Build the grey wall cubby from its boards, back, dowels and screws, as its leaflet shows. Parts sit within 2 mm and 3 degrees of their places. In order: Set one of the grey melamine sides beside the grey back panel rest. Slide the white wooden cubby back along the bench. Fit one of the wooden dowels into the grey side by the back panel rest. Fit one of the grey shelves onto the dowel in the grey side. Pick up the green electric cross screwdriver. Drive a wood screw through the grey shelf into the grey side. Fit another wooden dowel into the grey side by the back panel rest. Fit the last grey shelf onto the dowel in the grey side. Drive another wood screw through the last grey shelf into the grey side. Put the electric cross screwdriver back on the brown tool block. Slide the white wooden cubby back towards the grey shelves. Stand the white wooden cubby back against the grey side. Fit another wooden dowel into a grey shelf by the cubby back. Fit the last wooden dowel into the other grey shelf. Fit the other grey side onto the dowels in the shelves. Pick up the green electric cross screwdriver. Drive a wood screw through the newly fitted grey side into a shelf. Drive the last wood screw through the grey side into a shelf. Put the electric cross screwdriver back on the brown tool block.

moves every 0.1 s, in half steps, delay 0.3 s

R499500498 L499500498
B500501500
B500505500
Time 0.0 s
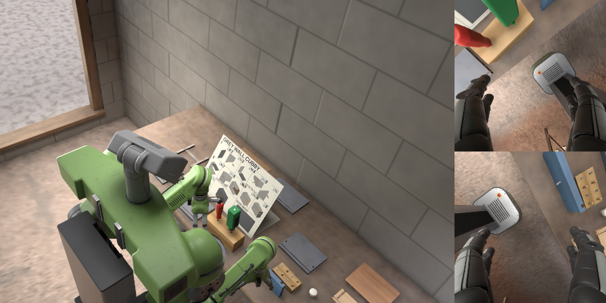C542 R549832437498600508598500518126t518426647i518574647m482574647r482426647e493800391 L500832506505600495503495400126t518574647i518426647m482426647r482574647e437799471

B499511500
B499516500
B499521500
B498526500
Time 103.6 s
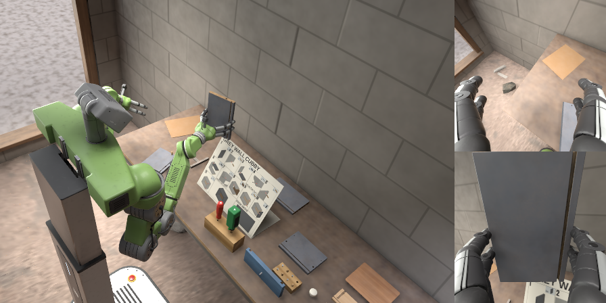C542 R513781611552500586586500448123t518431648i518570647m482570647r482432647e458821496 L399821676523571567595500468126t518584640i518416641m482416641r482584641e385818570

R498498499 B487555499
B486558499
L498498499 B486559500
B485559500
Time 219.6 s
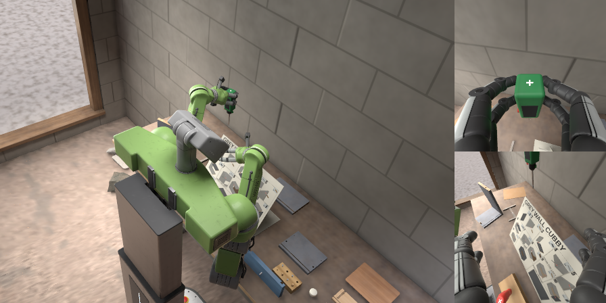C542 R539791567486564575598500518126t519410637i518590636m482590636r482410636e535812476 L526771646557543571578500437035t519524646i518473645m482474645r482525646e475807559

Li497550471m497551466r497451471
Li497550471m497551466r497451471
Li497550471m497551466r497451471
Li497550471m497551466r497451471
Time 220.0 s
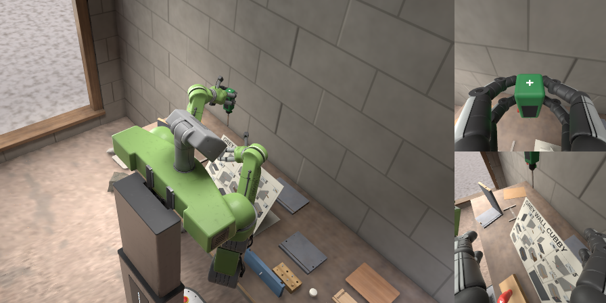C542 R538791568486565575598500518126t519410637i518590636m482590636r482410636e535812476 L525771647557543570578499437035t519524646i518473645m482474645r482525646e475807559

Li497550471m497551466r497451471
Li497550471m497551466r497451471
R501504496 L500502494i497550471m497551466r497451471
R501516496e502518501 L501514496i497550471m497551466r497451471e502518501
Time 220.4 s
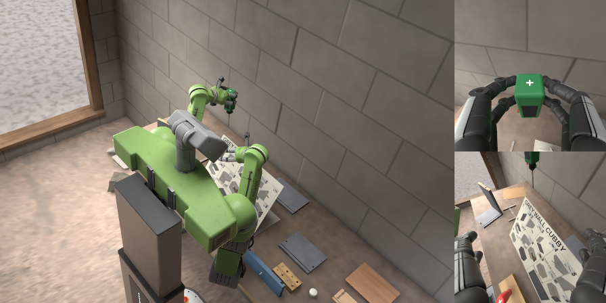C542 R538791567486565575598500518126t519410637i518590636m482590636r482410636e535812476 L526771646557543570578500437035t519524646i518473645m482474645r482525646e475807559

R501530496e502534501 L501528496i497550471m497551466r497451471e502532501
R500538497e500540500 L500536497i497550471m497551466r497451471e502538501
R500534497e502536501 L498532496i497550471m497551466r497451471e502536501
R498522496e500526503 L498520496i497550471m497551466r497451471e500524503
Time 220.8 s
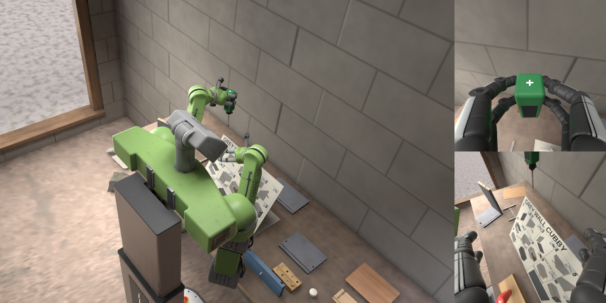C542 R538792567486565575598500518126t519410637i518590636m482590636r482410636e535814476 L525773646557543570578500437035t519524646i518473645m482474645r482525646e475808559

Li497550471m497551466r497451471
Li497550471m497551466r497451471
Li497550471m497551466r497451471
Li497550471m497551466r497451471
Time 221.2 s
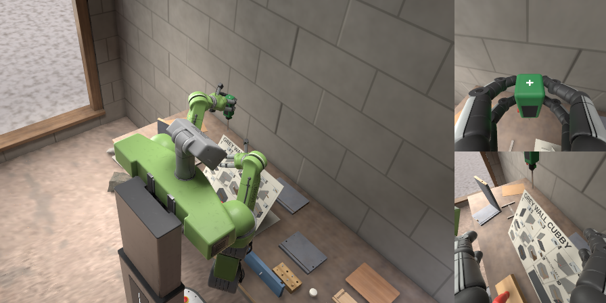C542 R538800568486565575598500518126t519410637i518590636m482590636r482410636e535821476 L525780647557543570578500437035t519524646i518473645m482474645r482525646e475816559

Li497550471m497551466r497451471
R506494505501498498500 Li497550471m497551466r497451471
R517480526504494493500 Li497550471m497551466r497451471
R531468537506492490500 Li497550471m497551466r497451471
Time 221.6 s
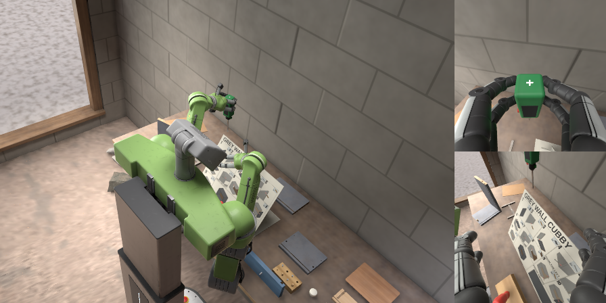C542 R538800567486565575598500518126t519410637i518590636m482590636r482410636e535822476 L525780646557543570578500437035t519524646i518473645m482474645r482525646e475816559

R544460538506494490500 Li497550471m497551466r497451471
R553454533507500492500 Li497550471m497551466r497451471
R563450525505504497500 Li497550471m497551466r497451471
R572448518504508501500 Li497550471m497551466r497451471
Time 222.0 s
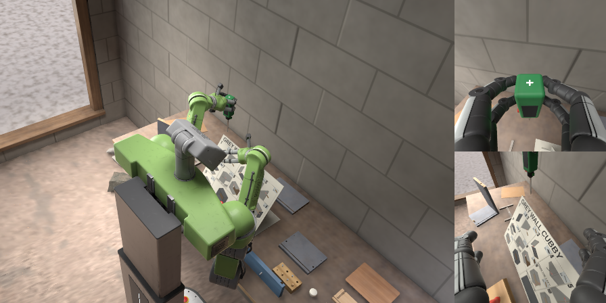C542 R543795574486563576597494523126t519410637i518590636m482590636r482410636e538818481 L525780646557543570578500437035t519524646i518473645m482474645r482525646e475816559

R582448510503512505500 Li497550471m497551466r497451471
R590452504502514510500 Li497550471m497551466r497451471
R596458499501516511500e555462516 Li497550471m497551466r497451471
R599466493499518513500 Li497550471m497551466r497451471
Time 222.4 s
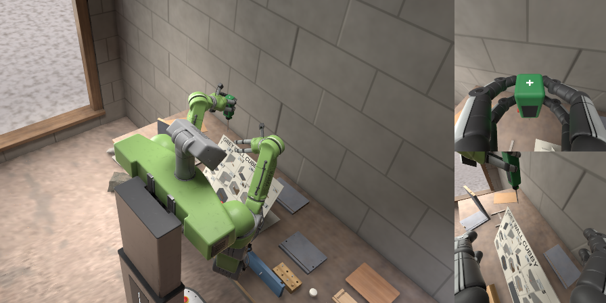C542 R558785580489562578598493520126t519410637i518590636m482590636r482410636e545809488 L525780646557543570578500437035t519524646i518473645m482474645r482525646e475816559

R601478487498520514500 Li497550471m497551466r497451471
R601492484497518516500 Li497550471m497551466r497451471
R599508483497516516500 Li497550471m497551466r497451471
R594530483495514515500 Li497550471m497551466r497451471
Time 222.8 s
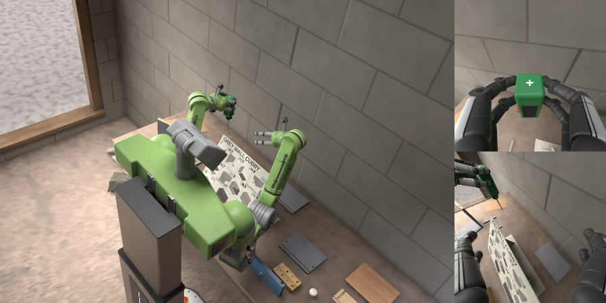C542 R579777581492562578600503508126t519410637i518590636m482590636r482410636e556800492 L526780647557543570578500437035t519524646i518473645m482474645r482525646e475816559

R587554485495510512500 Li497550471m497551466r497451471
R579578489493504508500 Li497550471m497551466r497451471
R566606494495498503500 Li497550471m497551466r497451471
R552628498494492500500 Li497550471m497551466r497451471
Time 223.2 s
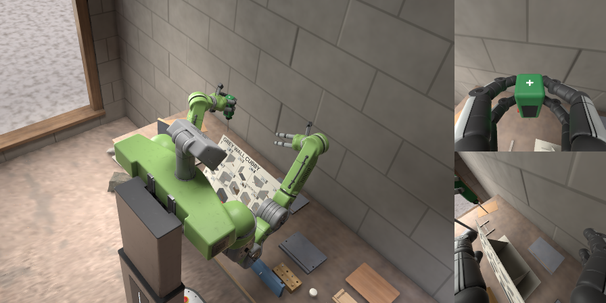C542 R600781578493564577599515497126t519410637i518590636m482590636r482410636e567795490 L525780646557543570578500437035t519524646i518473645m482474645r482525646e475816559

R537648503494486495500e514568496 Li497550471m497551466r497451471e502498501
R523656510495482490500 Li497550471m497551466r497451471
R511656512496478489500 Li497550471m497551466r497451471
R501650514496476486500 Li497550471m497551466r497451471
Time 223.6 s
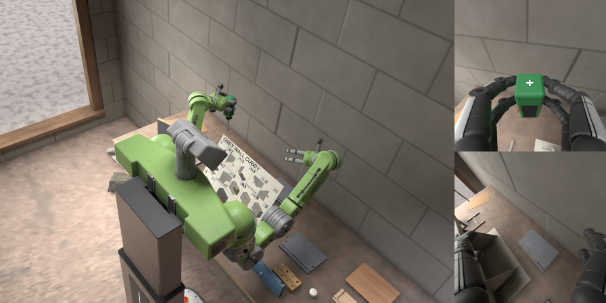C542 R614806578488568573598517500126t519410637i518590636m482590636r482410636e572802487 L526780646557543570578500437035t519524646i518473645m482474645r482525646e475816559

R494644516497476485500 Li497550471m497551466r497451471
R489634519497476485500 Li497550471m497551466r497451471
R486626519497478485500 Li497550471m497551466r497451471
R488596514498482487500 Li497550471m497551466r497451471
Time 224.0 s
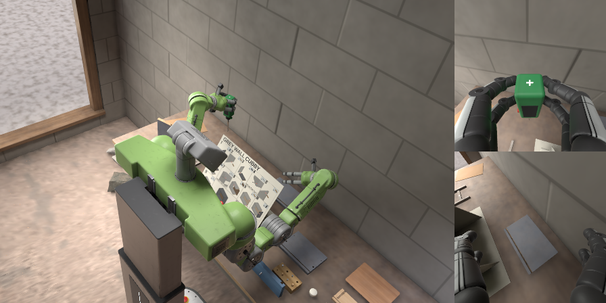C542 R616841581482571568598509517126t519410637i518590636m482590636r482410636e573816488 L526780646557543570578500437035t519524646i518473645m482474645r482525646e475816559

R493546505 Li497550471m497551466r497451471
R496508499 Li497550471m497551466r497451471
R497496497501500498500 Li497550471m497551466r497451471
Li497550471m497551466r497451471
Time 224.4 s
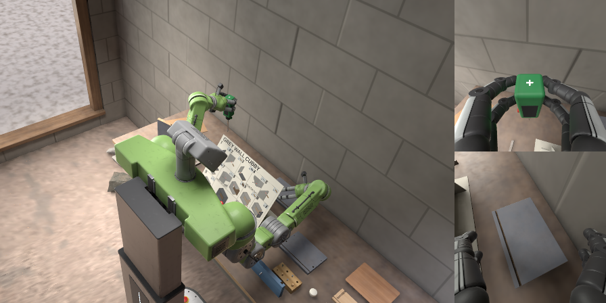C542 R614865585478575563595501532126t519410637i518590636m482590636r482410636e573822490 L526780647557543570578500437035t519524646i518473645m482474645r482525646e475816559

Li497550471m498551466r497451471
Li497550471m498551466r497451471
Li497550471m498551466r497451471
Li497550471m498551466r497451471
R498496496 Li497550471m498551466r497451471
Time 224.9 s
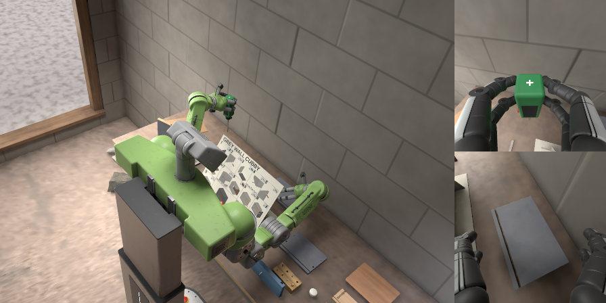C542 R613865585479575563595500532126t519410637i518590636m482590636r482410636e572823490 L525780646557543570578500437035t519524646i518473645m482474645r482525646e475816559

Li497550471m498551466r497451471
Li497550471m498551466r497451471
R500500497 Li497550471m498551466r497451471
R503516497 Li497550471m498551466r497451471
